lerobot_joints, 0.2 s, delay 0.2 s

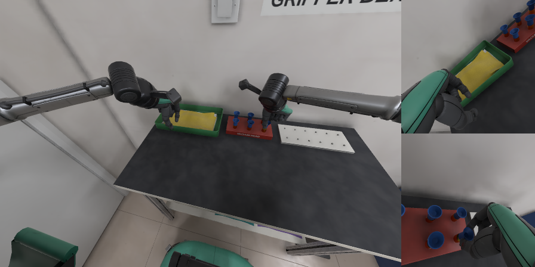R joints 104 30 -101 90 -125 86 -80, 616 -124 67, -1 0 -100, 81 -58 -1, 3, tips 15 35 124, 16 61 125, 7 45 63, -10 42 56, -22 41 51. L joints 101 74 -87 128 63 -68 53, 493 217 129, 0 0 -100, -99 12 0, 12, tips 15 -27 124, 15 -66 126, 6 -43 74, -10 -40 66, -21 -39 60. Torso joints 183. Base. Head 14 35. Camera 172 22 447, 66 20 -73, 24 -97 -5
{"right_j1.pos": 103.6, "right_j2.pos": 29.6, "right_j3.pos": -100.7, "right_j4.pos": 90.0, "right_j5.pos": -124.9, "right_j6.pos": 85.8, "right_j7.pos": -79.8, "right_grip.pos": 3, "right_thumb_x.pos": 15.4, "right_thumb_y.pos": 34.6, "right_thumb_z.pos": 123.9, "right_index_x.pos": 15.7, "right_index_y.pos": 61.2, "right_index_z.pos": 125.0, "right_middle_x.pos": 6.9, "right_middle_y.pos": 44.5, "right_middle_z.pos": 63.1, "right_ring_x.pos": -10.4, "right_ring_y.pos": 42.2, "right_ring_z.pos": 56.1, "right_little_x.pos": -21.8, "right_little_y.pos": 41.3, "right_little_z.pos": 51.1, "left_j1.pos": 100.9, "left_j2.pos": 74.0, "left_j3.pos": -87.3, "left_j4.pos": 128.4, "left_j5.pos": 62.5, "left_j6.pos": -67.6, "left_j7.pos": 52.7, "left_grip.pos": 13, "left_thumb_x.pos": 15.0, "left_thumb_y.pos": -27.5, "left_thumb_z.pos": 124.3, "left_index_x.pos": 15.1, "left_index_y.pos": -66.1, "left_index_z.pos": 125.6, "left_middle_x.pos": 6.4, "left_middle_y.pos": -43.3, "left_middle_z.pos": 74.1, "left_ring_x.pos": -9.8, "left_ring_y.pos": -40.1, "left_ring_z.pos": 66.0, "left_little_x.pos": -21.1, "left_little_y.pos": -39.1, "left_little_z.pos": 59.7, "t1.pos": 182.6, "forward.pos": 0.0, "left.pos": 0.0, "turn_left.pos": 0.0, "pan.pos": 14.2, "tilt.pos": 35.5}

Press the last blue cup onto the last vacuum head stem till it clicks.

{"right_j1.pos": 103.1, "right_j2.pos": 29.6, "right_j3.pos": -101.1, "right_j4.pos": 89.9, "right_j5.pos": -125.4, "right_j6.pos": 85.3, "right_j7.pos": -79.4, "right_grip.pos": 0, "right_thumb_x.pos": 16.3, "right_thumb_y.pos": 44.4, "right_thumb_z.pos": 120.9, "right_index_x.pos": 17.5, "right_index_y.pos": 50.8, "right_index_z.pos": 122.0, "right_middle_x.pos": 6.8, "right_middle_y.pos": 44.6, "right_middle_z.pos": 63.0, "right_ring_x.pos": -10.1, "right_ring_y.pos": 42.1, "right_ring_z.pos": 56.1, "right_little_x.pos": -21.2, "right_little_y.pos": 40.6, "right_little_z.pos": 51.3, "left_j1.pos": 100.9, "left_j2.pos": 74.0, "left_j3.pos": -87.3, "left_j4.pos": 128.4, "left_j5.pos": 62.5, "left_j6.pos": -67.6, "left_j7.pos": 52.7, "left_grip.pos": 13, "left_thumb_x.pos": 14.9, "left_thumb_y.pos": -27.6, "left_thumb_z.pos": 124.3, "left_index_x.pos": 14.7, "left_index_y.pos": -66.6, "left_index_z.pos": 125.1, "left_middle_x.pos": 6.4, "left_middle_y.pos": -43.4, "left_middle_z.pos": 74.3, "left_ring_x.pos": -9.8, "left_ring_y.pos": -40.0, "left_ring_z.pos": 65.4, "left_little_x.pos": -20.8, "left_little_y.pos": -39.0, "left_little_z.pos": 59.7, "t1.pos": 182.6, "forward.pos": 0.0, "left.pos": -0.1, "turn_left.pos": 0.0, "pan.pos": 14.2, "tilt.pos": 35.5}
